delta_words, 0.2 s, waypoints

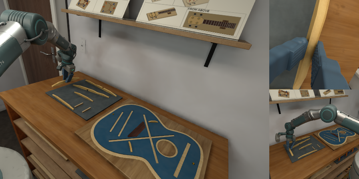R -438 481 908, -22 97 14, -81 -25 53, 13. Base. Camera 548, 7 47 88, 99 -14 0

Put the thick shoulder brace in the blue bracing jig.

R right 28 up 6 near 21 tipaway 0 close 2 B500500500
